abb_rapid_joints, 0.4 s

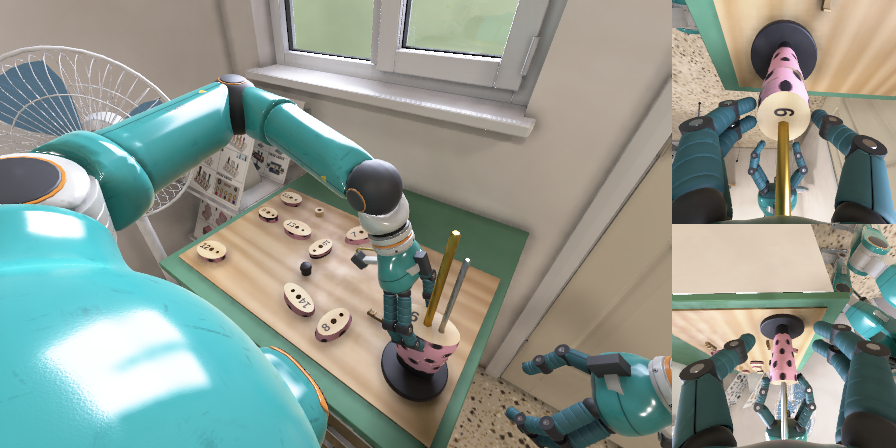R joints 72 81 -56 113 -67 62 30, 428 -180 122, -10 55 -83, -98 -19 0, 64, tips 0 -41 145, 12 40 147, -12 40 147. L joints 105 54 -80 123 -100 58 105, 405 -18 147, 9 -42 -90, 99 17 2, 61, tips 0 40 145, 12 -38 147, -12 -39 147. Torso joints 412. Base. Camera 118 -119 564, 55 55 -63, 71 -71 -1
T_ROB_R: MoveAbsJ [72.1,80.9,-56.0,113.2,-66.7,62.0,29.7], vmax, fine, tool0;
T_ROB_R: g_MoveTo 64.2;
T_ROB_R: Set_thumb [0.0,-41.1,145.4];
T_ROB_R: Set_index [11.5,40.1,146.7];
T_ROB_R: Set_middle [-11.5,40.3,146.7];
T_ROB_L: MoveAbsJ [105.1,54.0,-80.2,123.5,-99.6,57.6,104.8], vmax, fine, tool0;
T_ROB_L: g_MoveTo 61.0;
T_ROB_L: Set_thumb [0.0,39.6,145.4];
T_ROB_L: Set_index [11.5,-37.9,146.5];
T_ROB_L: Set_middle [-11.5,-39.1,146.6];
Set_torso [412.1];
Set_base [0.0,0.0,0.0];

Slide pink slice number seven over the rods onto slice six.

T_ROB_R: g_MoveTo 64.6;
T_ROB_R: Set_middle [-11.5,40.0,146.7];
T_ROB_L: MoveAbsJ [104.8,55.0,-80.1,124.1,-99.4,57.5,104.4], vmax, fine, tool0;
T_ROB_L: g_MoveTo 67.0;
T_ROB_L: Set_thumb [0.0,41.8,145.4];
T_ROB_L: Set_index [11.5,-42.0,146.5];
T_ROB_L: Set_middle [-11.5,-41.0,146.5];
Set_base [0.1,0.1,0.0];
